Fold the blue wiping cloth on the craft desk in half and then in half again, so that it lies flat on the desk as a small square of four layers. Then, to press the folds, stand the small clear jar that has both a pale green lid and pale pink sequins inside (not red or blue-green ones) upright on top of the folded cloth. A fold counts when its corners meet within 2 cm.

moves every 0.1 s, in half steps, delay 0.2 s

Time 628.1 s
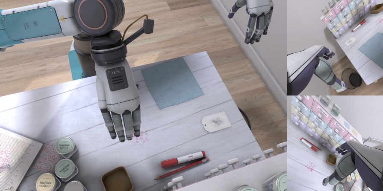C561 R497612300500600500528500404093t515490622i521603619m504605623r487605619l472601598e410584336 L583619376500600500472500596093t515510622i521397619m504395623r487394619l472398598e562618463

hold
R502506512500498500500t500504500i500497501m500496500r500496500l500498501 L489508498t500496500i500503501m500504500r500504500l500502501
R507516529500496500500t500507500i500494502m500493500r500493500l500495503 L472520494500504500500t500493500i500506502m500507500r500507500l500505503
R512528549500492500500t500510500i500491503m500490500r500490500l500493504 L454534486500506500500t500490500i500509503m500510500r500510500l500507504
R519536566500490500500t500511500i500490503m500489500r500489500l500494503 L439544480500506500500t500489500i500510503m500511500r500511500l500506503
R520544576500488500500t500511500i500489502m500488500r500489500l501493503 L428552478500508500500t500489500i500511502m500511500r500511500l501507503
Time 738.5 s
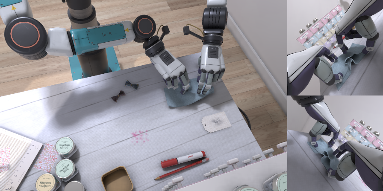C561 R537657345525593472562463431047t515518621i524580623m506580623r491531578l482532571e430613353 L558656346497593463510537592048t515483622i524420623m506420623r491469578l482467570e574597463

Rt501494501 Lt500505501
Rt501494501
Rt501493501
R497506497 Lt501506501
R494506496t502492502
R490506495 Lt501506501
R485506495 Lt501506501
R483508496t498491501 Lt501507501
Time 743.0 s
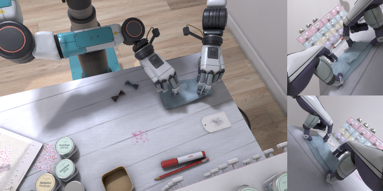C561 R529657342525593472561463430054t515511618i524580623m506580623r491531578l482532571e422614350 L558657346496593463510538592049t515484619i524420623m506420623r491469578l482467570e574597463

Rt498492500
Rt498493500
Rt498492500
Rt498493500 Lt499505500
Rt498492500 L503506503
R498506501t498494500 L508506503
L508506505
L509506507t498506501
L509508507t497506501
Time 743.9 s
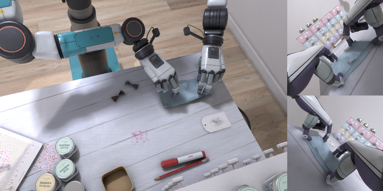C561 R529657342525593472561463430056t515509618i524580623m506580623r491531578l482532571e422614350 L559657346496593462510538592049t516484618i524420623m506420623r491469578l482467570e574596463

Rt498492501 L508508505t497507501
Rt498491501 L510508505
R500508500t498493501 L511508506t496509501
Rt498493500 L509508507t495510500
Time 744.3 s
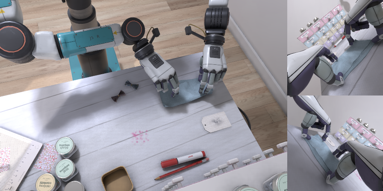C561 R529657342525593472561463430056t515509618i524580623m506580623r491531578l482532571e422614350 L560657347496593462509538592048t517483618i524420623m506420623r491469578l482467570e574595463

R497508499 L506508504
Lt495510500
Lt495510501
Lt495510501
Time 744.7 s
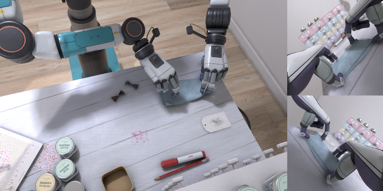C561 R529657342525593472562463430056t514509618i524580623m506580623r491531578l482532571e422614350 L561657347496593462509538592050t516485617i524420623m506420623r491469578l482467570e575594463

Rt498490501 Lt495511501
Rt499494500
Rt498491501 Lt495511500
Rt498493500 Lt495510500
Lt495511500
Lt495509500
Lt495511501
Lt496509501
Rt499494500 Lt495511501
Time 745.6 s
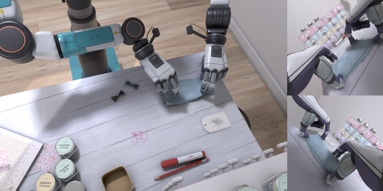C561 R529657342525593472561463430056t515509618i524580623m506580623r491531578l482532571e422614350 L561657347496593462509538592053t515488617i524420623m506420623r491469578l482467570e575594463

Rt498492501 Lt496509500
Rt498491501 Lt496511500
Rt498493501 Lt496509500
Rt498493500 Lt496511501
Lt496510501
Rt498494500 Lt496509501
Rt498493500 Lt497508500
Lt496509500
Rt498490501
Rt499494500 Lt496512501
Rt498491501 Lt497510501
Lt497509501
Rt498493500 Lt497508500
Rt498493500 Lt497509500
Lt496512501
Lt497510501
Rt498494500 Lt496512501
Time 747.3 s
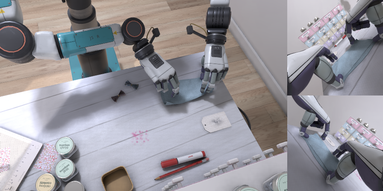C561 R529657342525593472561463430056t515509618i524580623m506580623r491531578l482532571e422614350 L561657347496593462509538592053t515488618i524420623m506420623r491469578l482467570e575593463

Rt498491501 Lt497509500
Rt498494500 Lt496512501
Rt498492500 Lt497509500
R498498501t500492504i499500500m500498500r500500499l501500500 L503500503t499511504i500503500m500503499l501500500
R497482499t500491504i499507500m500507500 L504484505t500511504i500495500m500495500l500500501
R493468492503500503500t500497503 L503470501504502499500t500506503i500498500m500498500
R484462485509500507500 L503464497514506497500t500497501i500501500m500501500l500500501
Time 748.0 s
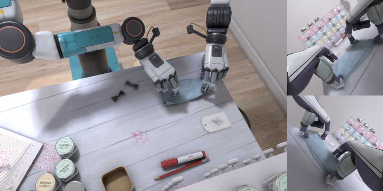C561 R529656342525593472561463430058t515507620i524580623m506579623r491531578l482532570e422614350 L561656347496593463509537592055t515491620i524421623m506421623r491469578l482468570e575593463

R473460474514500514500t500503500 L507462495524510495500t500491500i500507500m500508500
R466460466520498520500t500503500e482448469 L509464495530512495500t500490500i500507500m500511500
R464464467522498519500i500501500m500499500e480448471 L505468496530514495500t500489500i500505500m500505500
R470470471519500516500t501510500i500497500m500494499r500499497l501500498 L502472495528514496500t500489500i500505500m500504500
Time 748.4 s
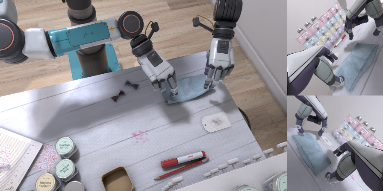C561 R523647337515597483565477427066t515505622i523587623m506587623r492531578l482532570e418605344 L563648347498598478516522596050t515489622i524424623m506425623r491469578l481468570e577586459

R480482482511500511500t501519499i500491501m500490499r500499496l501499496 L503480497520508497500t500491500
R493492494504498505500t501520498i500490501m500490499r500499496l502499496 L502490499508504499500t500503500i500501500
R498498501t500494500i500503500m500505501r500501502l500501502 Lt501498499i500504500m500505499r500500498l501500499
R500498500500500500500l500501502 L500500500500500500500t500499500i500501500m500501500r500500499l501500500
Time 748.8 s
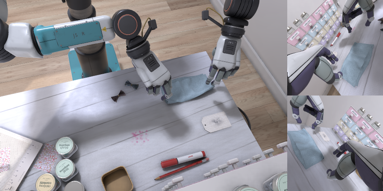C561 R518643333507599492567489426043t516521621i523580624m506578622r492531575l483531567e416600342 L563644347499600493524507597036t515479622i524428623m506428623r491469578l481468570e577589454

R500500500t499485501 Lt500495500r500499500
Rl500500502 Lt500499500m500499500r500500501
Rl500500502 Lt500497500i500499500m500499500
R501500504t500501500i500502500m500498500 L496500501t500501500i500497500m500497500
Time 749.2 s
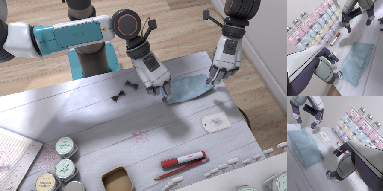C561 R518643333507599492567489426062t515509622i523587623m506586623r492532578l482532569e416600342 L564644347499600493524507597033t515478622i524430623m506430623r491468578l482468570e577589454

R514506508494500496500t500504500i500499500m500495500 L482506505490494502500t500504500i500494500m500493500r500500499
R525512516490502491500i500495500 L466514511480490503500t500508500i500491500m500491500
R532516522487502488500t500504500i500492500m500495500 L456518515475488503500
R536518521484500487500i500497500 L452520514474488504500
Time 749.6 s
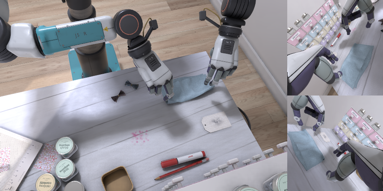C561 R522644335510599488566485426058t515511622i523586623m506583623r492532579l482532570e418602343 L560645348498599486520514597042t515481622i524424623m506424623r491468578l482468570e577587457

R536518521486500486500t500502500i500498500 L449520513474490506500
R534518521487502488500t500502500i500499500e526522518 L454520513476492505500e489530528
R533516519487502488500t500503500m500497499r500499499e526518518 L468520510482494505500
R529518519487500488500t500499500i500502500m501500500 L485524506491496504500
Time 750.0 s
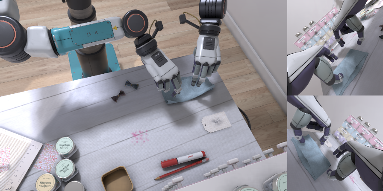C561 R530648339519596478563471428052t515514622i523581623m506580623r492532579l482532570e424607347 L549649350497594467512533594050t515485622i524420623m506420623r491468578l482468570e576589463

R517520511t500501500i500499500m500501500 L494524502
R508524505497500497500t500507499i500498500m500497500r500499498l500500499 L498524501
R503522501t500499500i500502500m500501500r500500499l500500501 L498516501
R501520502t500499500i501500500
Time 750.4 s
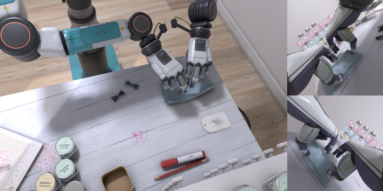C561 R534652341524593472561463430051t515515622i523581623m506580623r492531578l482532570e427610350 L547654350496593463509537592050t515485622i524420623m506420623r491468578l482468570e574594465

R500512500
Ri500498500
hold
hold
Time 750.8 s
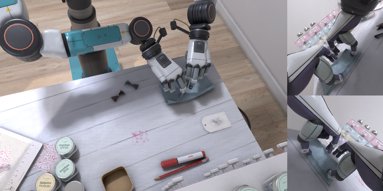C561 R535656341525593472561462430050t515515622i524580623m506580623r492531578l482532571e427613351 L547655350496593463509537592050t515485622i524420623m506420623r491468578l482468570e573596465

hold
R498500501 L500500500
R498502501 L500502500
R498504501 L500506500
R500504500 L501510502
R500506500 L499510503
R500508500 L499510503
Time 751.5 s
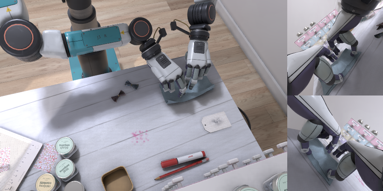C561 R534656341525593472561462430050t515515622i523580623m506580623r492531578l482532571e427613352 L547656350496593463509537592049t515485622i524420623m506420623r491468578l482468570e573596465

L500508500500498500500
Rt500498501 Lt500503501
Rt500497501 Lt500504501
R497504499t500496501 Lt500505501
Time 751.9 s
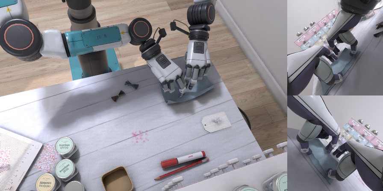C561 R534656342525593472561462430048t515517621i523580623m506580623r492531578l482532571e427613352 L547657351496593463509537592047t515482621i524420623m506420623r491468578l482468570e573597466

R495504498
R492506497t500495501 Lt500506502
R490506495t499494501
R490506495 L500506500t500506502
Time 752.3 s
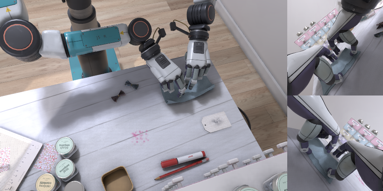C561 R534656342525593472561462430047t516518622i523580623m506580623r492531578l482532571e426613352 L547657351496593463509537593048t515483621i524420623m506420623r491468578l482468570e573597466

R490506495t497493501 Lt500507501
R490506497t497492501
R492506497t496491501 L500506500
Lt500508501
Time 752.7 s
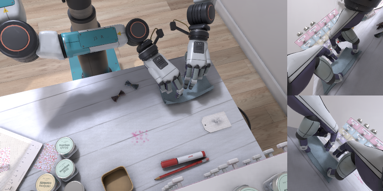C561 R532656341525593472561462430047t517518622i523580623m506580623r492531578l482532571e424614351 L547656351496593463509537592048t515483622i524420623m506420623r491468578l482468570e573597466

R495506498t496491501
Rt496491501
Rt496490501 Lt500509500
Rt495490500
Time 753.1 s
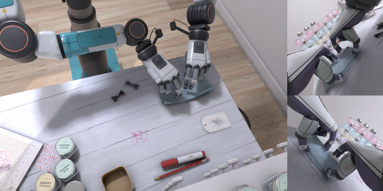C561 R531656341525593472561462430048t516517622i523580623m506580623r492531578l482532571e424614351 L547656350496593463509537592048t515483622i524420623m506420623r491468578l482468570e573597466

hold
R497504499t495488500i500502500m500502500 L500502500
R497492499t496488500 L500486500t500508501
R497478497501500502500t497484500i500506500m500506500 L504470499502502499500t500506500i500502500m500502500
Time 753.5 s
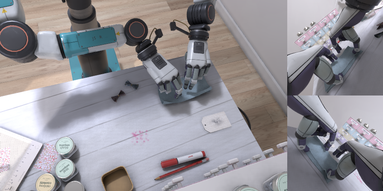C561 R531656341525593472561462430050t515515622i523580623m506580623r492531578l482532571e424614351 L547656350496593463509537592050t515485622i524420623m506420623r491468578l482468570e573597466

R490468491503500503500t498487499i500506500m500506500 L512464493509508496500t500496500i500505500m500505500
R482464486507496508500t502499500 L521466488519512495500t500490500e516458470
R467470474514494514500t503506500 L528470483528514494500t500488500i500505500m500505500e510482464
R457470467518494519500t503508500 L528474485530516495500t500489500i500505500m500505500
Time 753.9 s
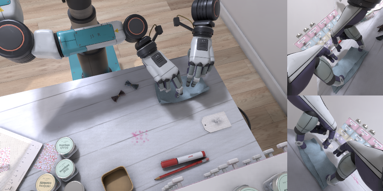C561 R530651339523594474562465430072t511499622i524586623m506586623r492531578l482532571e423612349 L549651350497595468513532594051t515489622i524423623m506423623r491468578l482468570e575591464

R454470464520492520500t502505500e466450468 L524476484528518496500t500499499i500503500m500502500
R456472468520492518500e468450472 L519480488524516495500t500495498i499505499m500505499r500501496l501500498
R464478473516494515500 L510488494t500504500i500501500m500501500r500501500l500500501
R476484481511496511500t500501500 L504496499504502500500t500499500
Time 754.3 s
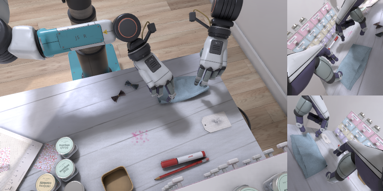C561 R519645332509599490570486430065t515507622i524587623m506587623r492531578l482532571e414600341 L555645347498600491526509596036t515479622i524428623m506428623r491468578l482468570e577591454

R488492492 Li500498500r500500501
Lt500492499i500502500m500503500r500500498l501500499
Lt500499500i500501500m500499500r500499500l501499500
R499498503500500500500 Lt500498500i501500500m500501500
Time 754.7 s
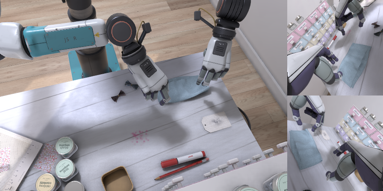C561 R515643330505600495572493431064t515508622i524587623m506587623r492531578l482532571e412597340 L556645346498600494527507596035t515479622i523429623m506429623r492469578l482468571e576591453

R496500500 L496500501499502498500i500499500m500498500
R477500490501498502500 L492502501499514498500l500500501
R458500480503496501500 L485504499502526499500
R447498473502494499500 L480506499502534499500
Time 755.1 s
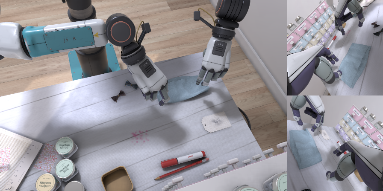C561 R514643329504600495572493431064t515508622i524587623m506587623r492531578l482532571e412597340 L555645347499600493529507595032t515476622i524429623m506429623r492468579l482467570e576591453

R441500473501492502500 L481506501501536497500
R441500473501492502500e438486496 L481506501501536497500
R441498473503494501500e439484498 L483506500504536499500
R440498472503494501500e440486499 L480506499504536499500
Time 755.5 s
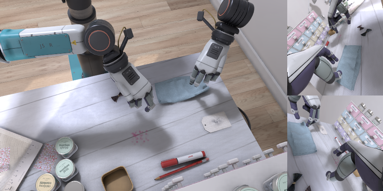C561 R502643324504600496576495435064t515508622i524587623m506587623r492531578l482532571e400596339 L552646346498600495553505585032t515476622i523429623m506429623r492468579l482468571e576594449

R440500472501494502500 L480506499501534497500
R440500472501494502500 L481506501501534497500
R440498472501494502500 L483506500504536499500
R440498472501494502500 L483508500504536499500
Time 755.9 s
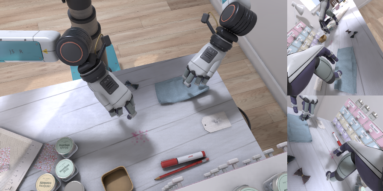C561 R489643317503600497579496438064t515508622i524587623m506587623r492531578l482532571e387593338 L547648346499600497573503568032t515476622i523429623m506429623r492468579l482468571e574599443

R440498472503494501500 L482508498501534497500
R440498472503492501500 L483514500501534497500
R440500472501492502500e453480512 L485518499502534499500
R440500472501494502500 L487524499500534500500
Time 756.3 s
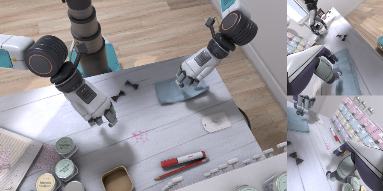C561 R476642311502600498582497442064t515508622i524587623m506587623r492531578l482532571e375591341 L544650346500600499589501545032t515476622i523429623m506429623r492468579l482468571e572603436

R441498473503494501500 L491526499500530500500
R441498473503494501500 L494528500
R440498472501494502500 L497526499500504500500
R440500472501494502500 L500516500
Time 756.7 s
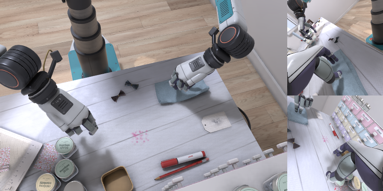C561 R463642305501600499585499447064t515508622i524587623m506587623r492531578l482532571e365588344 L541655346499600500597501524032t515476622i523429623m506429623r492468579l482468571e569606429

R442500473501494502500
R450500476501494502500
R461498483
R479498491
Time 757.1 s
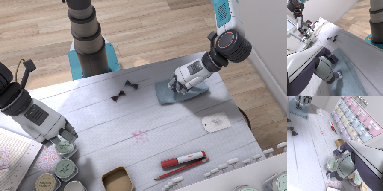C561 R450642299500600500587500451064t515508622i524587623m506587623r492531578l482532571e357586347 L541658346499600499597501523032t515476622i523429623m506429623r492468579l482468571e568608428

hold
hold
R501500502
hold
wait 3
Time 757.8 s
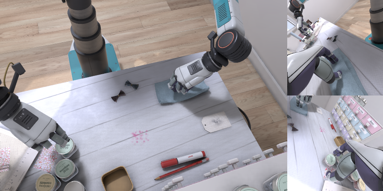C561 R446642297500600500587500452064t515508622i524587623m506587623r492531578l482532571e354585349 L541658346500600499597501523032t515476622i523429623m506429623r492468579l482468571e568608428

R499498503 L501502502
L503506501
L503508501501500502500
L500508500
L500510500
hold
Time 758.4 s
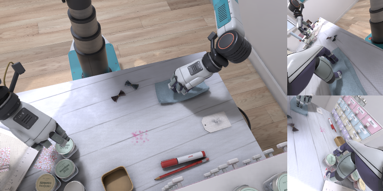C561 R446642297500600500587500452064t515508622i524587623m506587623r492531578l482532571e354585349 L541659346499600499597501523032t515476621i523429623m506429623r492468579l482468571e568608428

Lt500495500i500502500m500502500r500501497l501500499
R502500499 Lt500490498i500504499m500505499r500501496l501501496
Lt500488497i500505499l502501496
Lt500492498m500505499r500501496l502501496
Lt500499500m500502500r500501496l502500496
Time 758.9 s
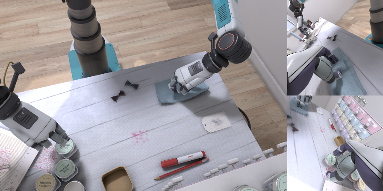C561 R446642297500600500587500452064t515508622i524587623m506587623r492531578l482532571e354585349 L541659346499600499597501523027t516473621i523431623m506430622r492469577l482468569e568608428

Lt500499500i500503500m500502500r500501496l501501496
L503508503t501489497i499508499m499507498r500501496
Lt503479491i498514497m499512496r500501496l500500497
Lt503479491i498514497m499512496r500501496l501500497
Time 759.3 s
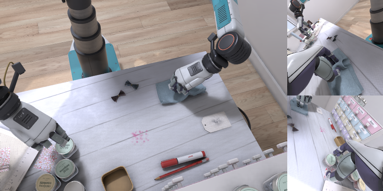C561 R446642297500600500587500452064t515508622i524587623m506587623r492531578l482532571e354585349 L541660346498600499597502523014t516464619i523434622m506435621r492470572l483470563e567608428

Li499511497m500509497r500501496
L503508501t501490496r500501496l501500497
Lt500493498i499508498m500505499r500501496
Lt500497500i499506499m500503500r500500496
L501508504t499502502i500504500m500501501r500500496l500499499
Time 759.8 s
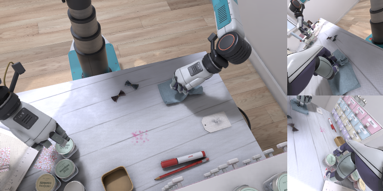C561 R446642297500600500587500452064t515508622i524587623m506587623r492531578l482532571e354585349 L541660346498600499597502523000t517453616i523440621m506443619r492471568l484470559e567608428

Lt499505503i500502500m500500501
Lt499505503
Lt499504503r499499499l500500502
Lt499503502m500499501r499499501l500500504
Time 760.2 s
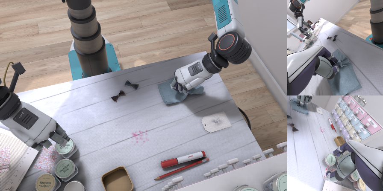C561 R446642297500600500587500452064t515508622i524587623m506587623r492531578l482532571e354585349 L541660346498600499597502523000t517457618i523441622m506443621r492472564l483469557e567608428

Lt499503501r499499503l500500506
Lt499503501i501500500r500499504l501500506
Lt499504501l500499504
Lt499507502i501496501m500495502r500499503l500500502
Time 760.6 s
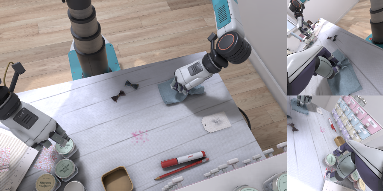C561 R446642297500600500587500452064t515508622i524587623m506587623r492531578l482532571e354585349 L541660346498600499597502523001t516459620i523442622m506443621r492471568l483469560e567608428

Lt499515502i501489501m501487502r500500505l500500502
Lt499521502i500487501m500482502r500500506l500500506
Lt499521502i500483501m500481502r500500505
Lt500519501i500484499m500484501r499499504l500499506
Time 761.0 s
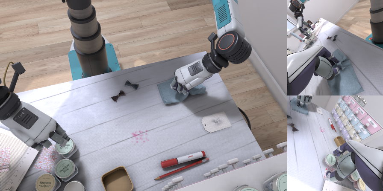C561 R446642297500600500587500452064t515508622i524587623m506587623r492531578l482532571e354585349 L541659346498600499597502523017t515467621i524436623m506435622r492470574l482469564e567608428

Lt500516501i500486498m500487500l500499502
Lt500515501i500489498l500499502
Lt500517501i500494499l500499502
Lt501502501i500506500m500503500r500500499l500500501
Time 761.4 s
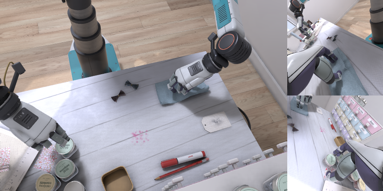C561 R446642297500600500587500452064t515508622i524587623m506587623r492531578l482532571e354585349 L541659346498600499597502523040t515477620i523421622m506423622r491469578l482468569e567608428

Lt502487499i499515501m500511499r501501496l501500497
Lt503475494i499520499m500517497
Lt503475493i499516499m500515497r500501496l502501496
L501510502t501486495m500508498r500501496l501501496
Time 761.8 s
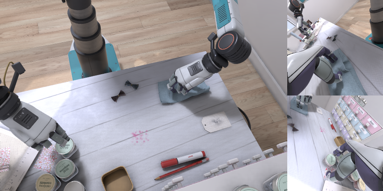C561 R446642297500600500587500452064t515508622i524587623m506587623r492531578l482532571e354585349 L541660346499600499597501523026t516470619i523429623m506430621r492470576l482468567e567608428

Lt500495499i499509498m500506499r500501496
Lt499503503i500506499m500503501r500501496l501501496
Lt499507504i500503500m500501502r500501496l501500496
Lt499508504i501500501r500501496l501500496
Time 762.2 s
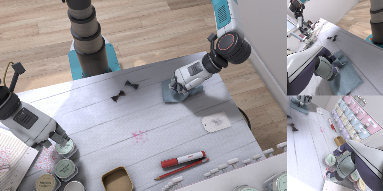C561 R446642297500600500587500452064t515508622i524587623m506587623r492531578l482532571e354585349 L541660346498600499597502523003t517456615i522438621m506440619r492471572l483469563e567608428

Lt499507503m500499502r500501496
Lt499505503m500499502r500500496
Lr500499498l500500502
L501506504t499503501i500499501m500498501r500499500
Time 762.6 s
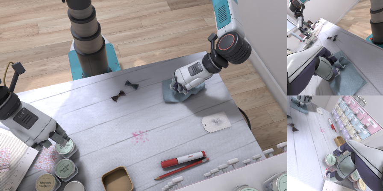C561 R446642297500600500587500452064t515508622i524587623m506587623r492531578l482532571e354585349 L541660346498600499597502523009t516464620i523439622m506441621r492472568l484469558e567608428

L503492503t499508501i501495501m500494501r500499502l500500503
L503474503t499515502i501487501m500486502r500500504l500499508
L503458501t500518501i500484500m500482501r500500506l499499506
L503456503500498500500t500514501i500487500m500485500r499500505l499499505
L505470502496488501500i500491500r499499503
